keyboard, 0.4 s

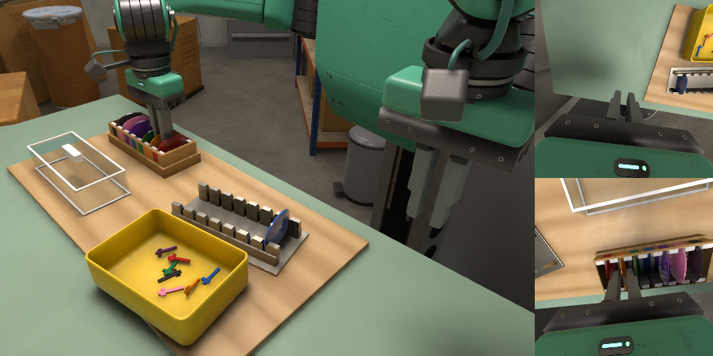R -191 346 655, 3 100 -3, -72 4 69, 12. L 154 231 296, 1 100 0, -73 1 68, 12. Camera 1267, 0 56 83, 100 0 0

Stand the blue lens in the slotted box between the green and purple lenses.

R> d3 r33 s4
